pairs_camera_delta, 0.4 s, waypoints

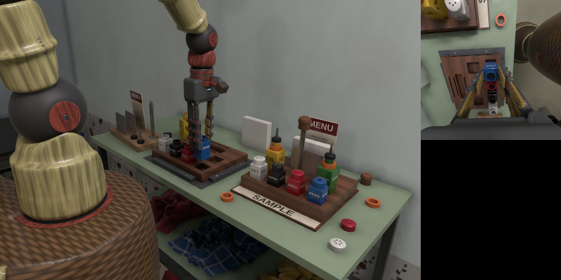R -25 -2 925, -1 93 37, -72 25 -65, 34. Base. Camera 460, 1 -93 -37

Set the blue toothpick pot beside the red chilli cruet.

position x=+1 y=+11 z=+2 rotation rx=+0.0 ry=-0.6 rz=-0.2 grip=-4 | base forward=+0 left=+0 turn_left=+0.0
